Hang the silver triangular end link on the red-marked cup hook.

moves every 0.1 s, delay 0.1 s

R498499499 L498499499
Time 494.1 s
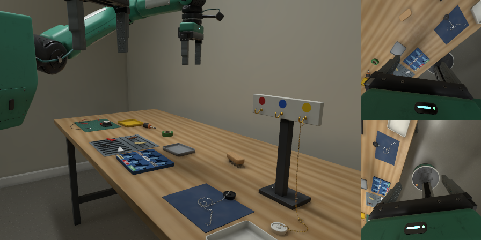C512 R466495379500600500462500407110e414454302 L510503491499600500462500408110e438450551

L498499500
L499499501499499499500
L500500503498497499500
L500502506497496499500e497504504
R499499500 L501504508496494498500e495506506
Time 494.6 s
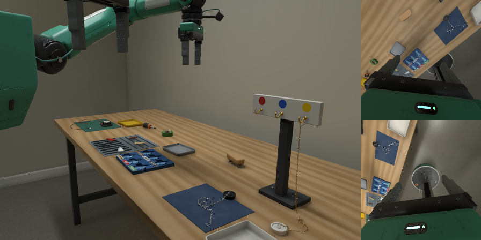C512 R466495378500600500462500407110e414454302 L510504492500600499464499407110e438451552

L502506509495493497500e494510509
L503508509494492497500e493513511
L503509510493490497500e492516512
L503511509491489497500e491520513
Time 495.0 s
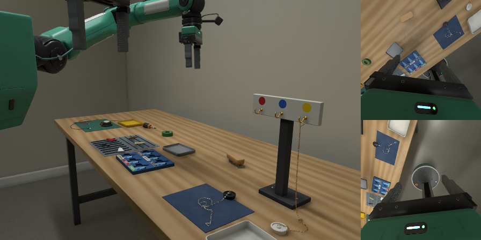C512 R466495379500600500462500407110e414453302 L512507496505599490475491403110e433458558

L504514507490489497500e493524513
L506516504489488497500e493527513
L506519501488488497500e494530512
L506523499487487499500e497534510
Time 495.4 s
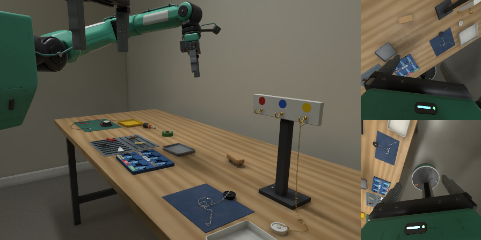C512 R466495379500600500462500407110e414454302 L515514499512596475492476403110e430471564

L507528496487484502500e500537508
L507533491487483504500e504542505
L506535484488484506500e509545501
L506535476488485507500e514546496
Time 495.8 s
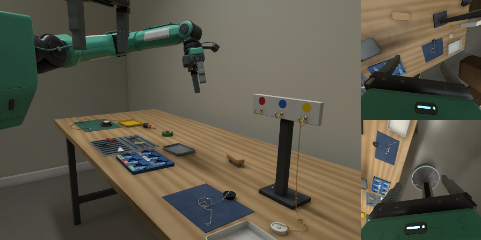C512 R466495379500600500462500407110e414453302 L518526497516591461513459410110e430483566

L505539469489484510500e518549492
L502545464491482516500e524550485
L500549457494481520500e530547478
L497551452498482521500e533541473
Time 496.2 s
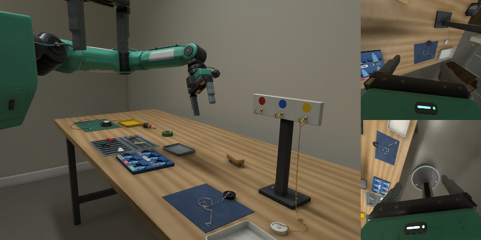C512 R466495379500600500462500407110e414453302 L521547481510586450548452427110e441508560

L495546446501484520500e535536468
L493539442504485518500e536531464
L491532441506487516500e537522461
L490527441508488513500e537515458
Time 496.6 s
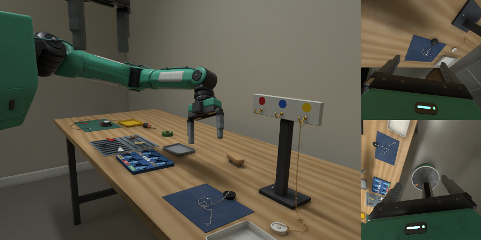C512 R466495378500600500462500407110e413453302 L519567457495589454576473441110e456521545

L490522444510488510500e536509456
L490517448511489507500e534503456
L491512453511490505500e531498457
L492510459512490503500e528494458
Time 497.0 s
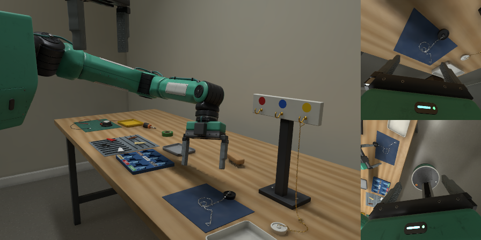C512 R466495378500600500462500407110e414453303 L516576435489593465587492451110e468523531

L492509466513490501500e525491460
L494507474513490499500e521490464
L496505480512491497500e517490467
L498503483511492496500e514490470
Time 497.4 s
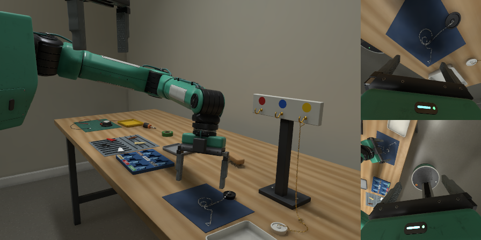C512 R466495378500600500462500407110e414453303 L513581419492599485594503466110e480518511

L499501487509493496500e512489474
L500500490507494497500e509491479
L500500493505495497500e506495484
L499500495504497497500e504496488
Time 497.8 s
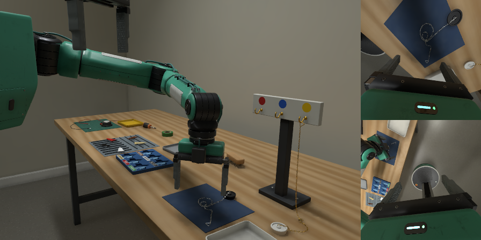C512 R466495378500600500462500407110e414453303 L513582413498600497597501476110e484514502

hold
L499498499
hold
hold
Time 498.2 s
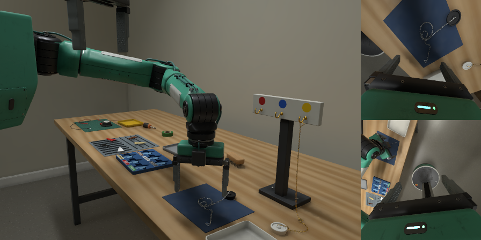C512 R466495378500600500462500407110e414453303 L513582412500600500598500478110e485514501

hold
hold
L498498500
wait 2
L499500499500500500460
L502505498500499500460
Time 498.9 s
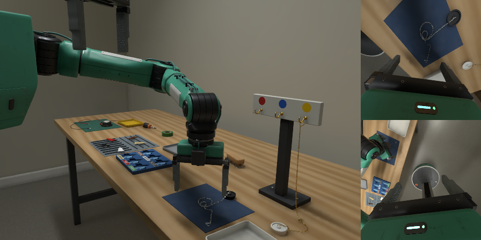C512 R466495378500600500462500407110e414453303 L513582412500600500598500478110e485514501

L506510498501499500460
L508513498501499500460
L508513498500498500460
L508513498500498499464
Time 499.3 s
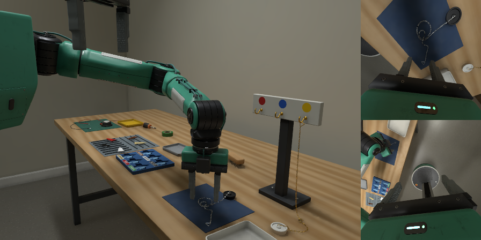C512 R466495378500600500462500407110e414453303 L516587412499600501598501480038e485516498

L507513498
L505514498500499500500
L505514499
L503512499500499499500
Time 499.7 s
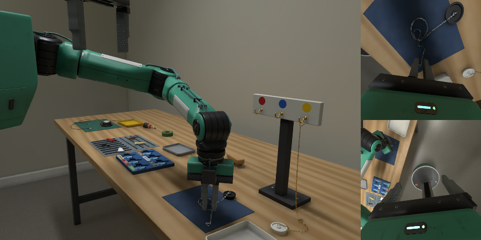C512 R466495378500600500462500407110e414453303 L520595411499600501598501482013e485520495

L501511499500498499500
L500509500
L499507500e501502495
L499504500
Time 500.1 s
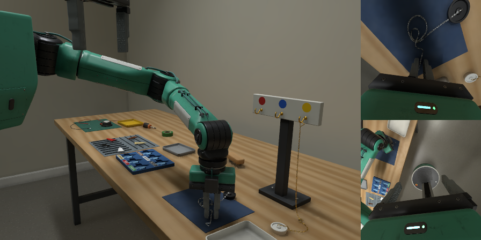C512 R466495378500600500462500407110e414453303 L520599411500600501599500484013e484521494

L499502500
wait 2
L499502500500500500497
hold
L499502500500500500497
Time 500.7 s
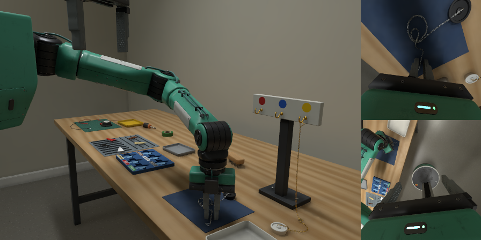C512 R466495378500600500462500407110e414453303 L520599411500600500599500484013e485521494

L499502500500500500497
hold
L499502500500500499497
hold
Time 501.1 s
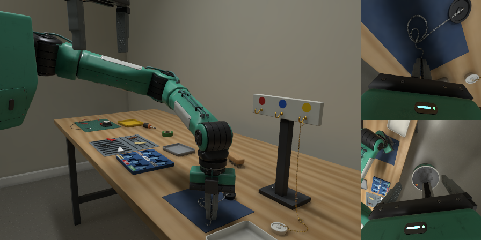C512 R466495378500600500462500407110e414453303 L520599411500600500599500484002e485521494

hold
hold
hold
L499502499500500500506
hold
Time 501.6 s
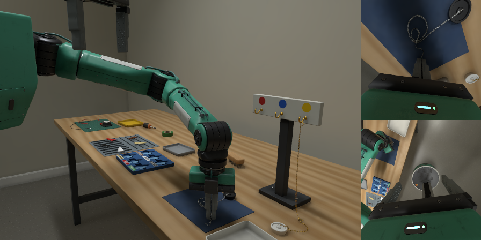C512 R466495378500600500462500407110e414453303 L520599411500600500599500484002e485521494

hold
L499497500
L499491500
L500480501501500497500
L500471503503499494500
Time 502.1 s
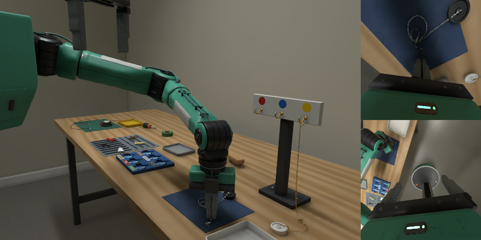C512 R466495378500600500462500407110e414453303 L520597411501600501599500484002e485519495

L503463507506498490500
L507456511508497486500e505474502
L510455515508497485500e504472505
L512457519508497485500e502476507
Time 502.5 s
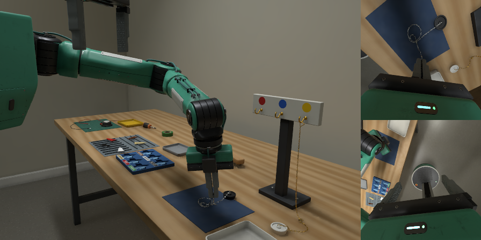C512 R466495378500600500462500407110e414453303 L523580415518598510598483486002e486509498

L513460522508496486500e501479507
L515461523508496485500e500480508
L516462524509497485500e500480506
L517463525509497485500
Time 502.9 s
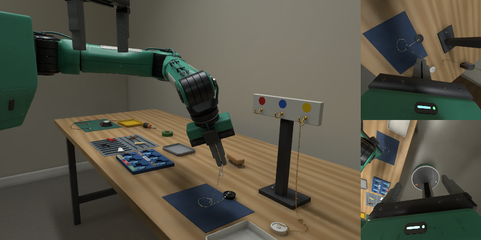C512 R466495378500600500462500407110e414454303 L530563425539589522592463488002e486499503

L518464526508497485500
L518465526508497485500
R498500500 L518465526508496485500
L518466525508496485500e498485505
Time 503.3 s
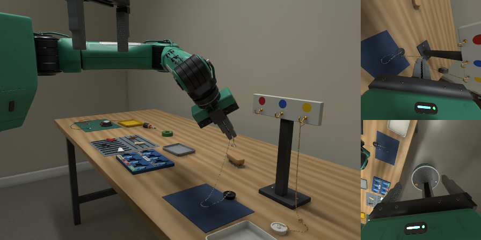C512 R466495379500600500462500407110e413454303 L538547436556575535582445486002e485493508

L517469522508497487500
L513474517506498489500
L509481511504499493500
L506485507502499496500
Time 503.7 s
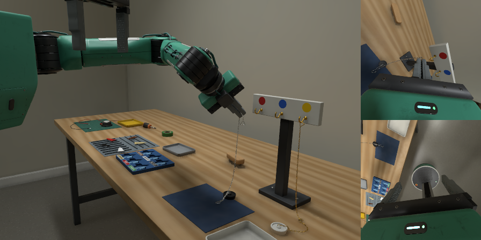C512 R466495379500600500462500407110e414453303 L546535445567560544571432483002e484488510

L502491503
hold
hold
hold
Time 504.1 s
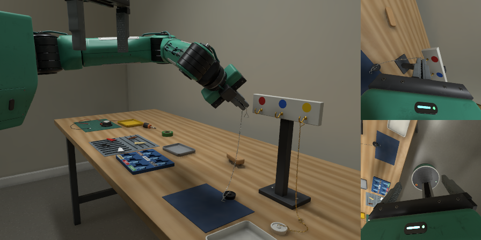C512 R466495379500600500462500407110e414453303 L547532446568558545570431483002e483488511

hold
hold
hold
hold
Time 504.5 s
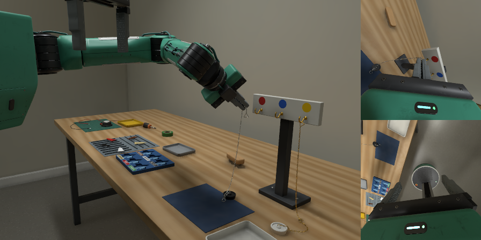C512 R466495379500600500462500407110e414453303 L547532446568558545570431483002e483488511

hold
hold
hold
hold
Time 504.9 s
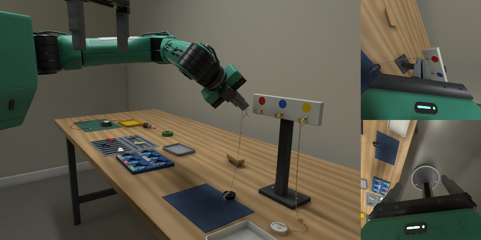C512 R466495379500600500462500407110e414453303 L547532446568558545570431483002e483488511

hold
hold
hold
hold
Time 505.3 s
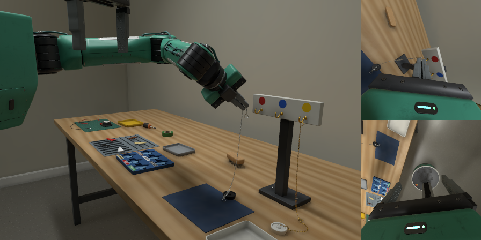C512 R466495379500600500462500407110e414453303 L547532446568558545570431483002e483488511

hold
hold
hold
hold
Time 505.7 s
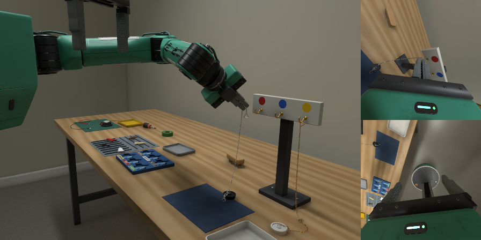C512 R466495379500600500462500407110e414453303 L547532446568558545570431483002e483488511

hold
hold
L504484498
L509470498e501486494
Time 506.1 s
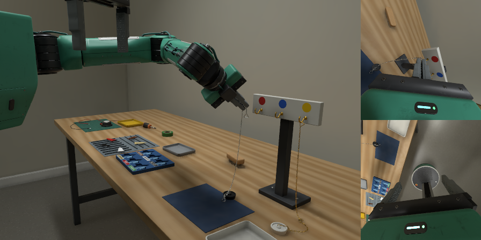C512 R466495379500600500462500407110e414453303 L547531446568558545570431483002e483487510

L512476502
L513489506
L511499508
L507503506
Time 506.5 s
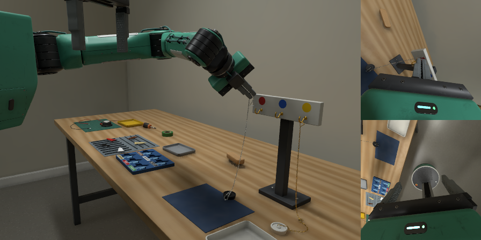C512 R466495378500600500462500407110e414453303 L553524448568558545570431483002e483484511

L503505503
L499506499
L497504498
L496501497
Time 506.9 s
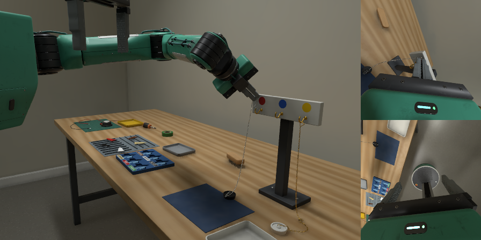C512 R466495379500600500462500407110e414453303 L555526449568558545570431483002e483485511

L496500497
L496499496
L495498495
L495499494
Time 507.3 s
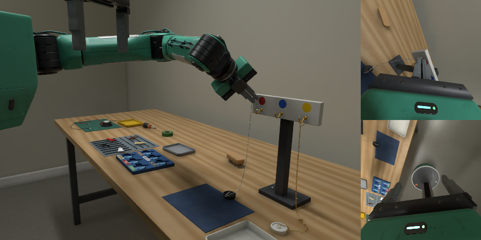C512 R466495379500600500462500407110e414453303 L554527448568558545570431483002e483486510

L494500494
L493502494
L492507495e502502495
L492512496e502503495
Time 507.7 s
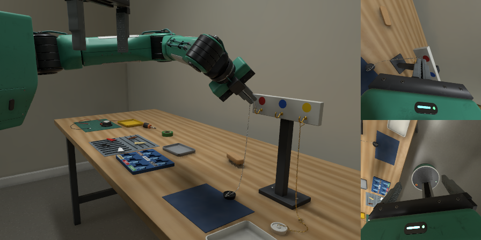C512 R466495379500600500462500407110e414453303 L552528445568558545570431483002e484486509

L494513499
L497510501
L498505501
hold
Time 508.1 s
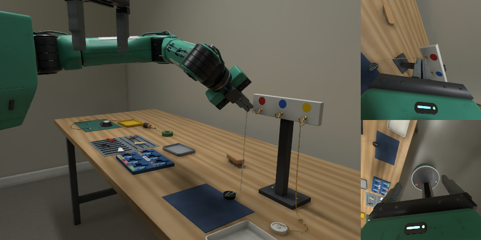C512 R466495379500600500462500407110e414453303 L550533445568558545570431483002e484488509

hold
hold
hold
hold
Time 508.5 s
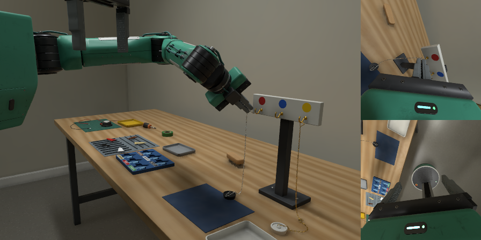C512 R466495379500600500462500407110e414453303 L550534445568558545570431483002e484488509

hold
hold
hold
hold
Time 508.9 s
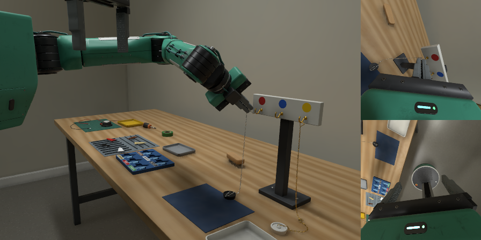C512 R466495379500600500462500407110e414453303 L550534445568558545570431483002e484488509

hold
hold
hold
hold
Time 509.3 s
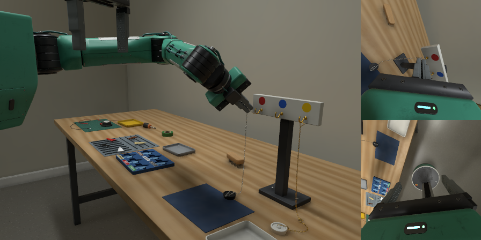C512 R466495379500600500462500407110e414453303 L550534445568558545570431483002e484488509

hold
hold
hold
L499501500501500500536
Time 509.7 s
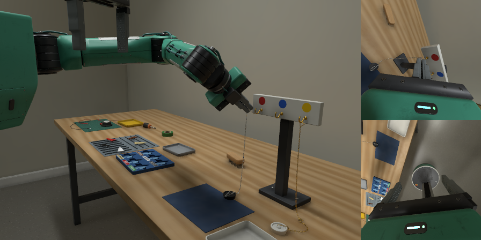C512 R466495379500600500462500407110e414453303 L550534445568558545570431483002e484488509

L498504499
L496505497
L492503495
L483501490
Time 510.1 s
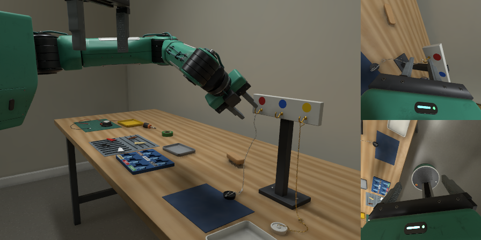C512 R466495379500600500462500407110e414453303 L549536444568558545570431483038e484489508

L476499485e503499491
L472496482e504497487
L473494482500500500500e504500487
L483495489
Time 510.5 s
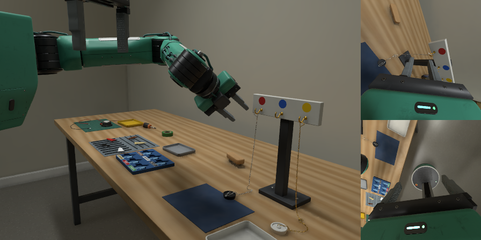C512 R466495379500600500462500407110e414453303 L541536439568557545570431482038e485489505

L494498497
L498499500
hold
hold
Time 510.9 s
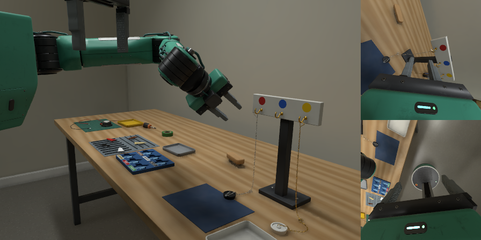C512 R466495379500600500462500407110e414454303 L536535436568558545570431483038e486489503

hold
hold
hold
hold
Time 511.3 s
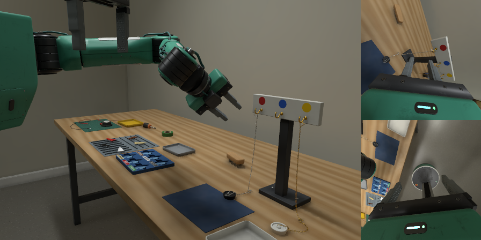C512 R466495378500600500462500407110e414454303 L536535436568558545570431483038e486489503

hold
hold
hold
hold
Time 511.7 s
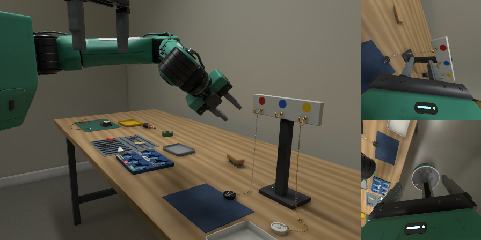C512 R466495378500600500462500407110e414454303 L536535436568558545570431483038e486489503

hold
hold
hold
hold
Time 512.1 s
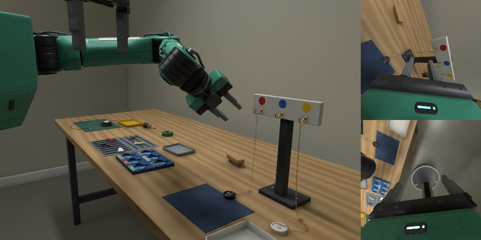C512 R466495378500600500462500407110e414454303 L536535436568558545570431483038e486489503

hold
hold
hold
hold
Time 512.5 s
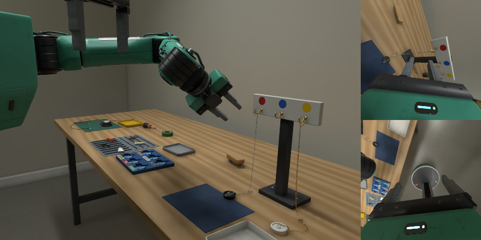C512 R466495378500600500462500407110e414454303 L536535436568558545570431483038e486489503

hold
hold
hold
hold
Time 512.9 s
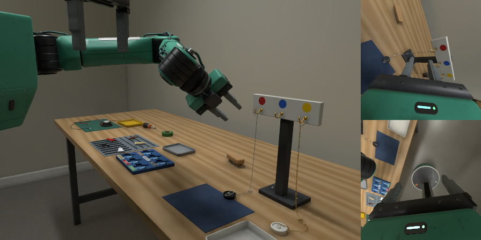C512 R466495378500600500462500407110e414454303 L536535436568558545570431483038e486489503

hold
hold
hold
hold
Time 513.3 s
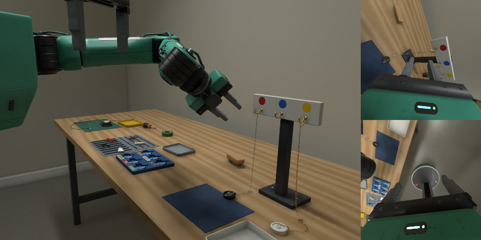C512 R466495378500600500462500407110e414454303 L536535436568558545570431483038e486489503

done
